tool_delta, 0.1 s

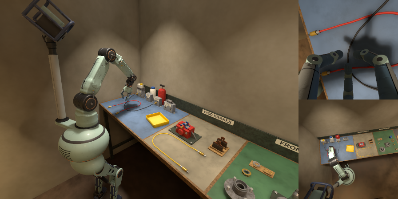R -252 582 1337, -33 93 14, 94 34 -7, 25, tips 0 -21 147, 18 10 146, -18 10 147. Base. Camera 1534, 0 41 91, 100 0 0

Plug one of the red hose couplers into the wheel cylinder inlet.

R466498506511479472501t500500500i499500500m500500500 B500500500
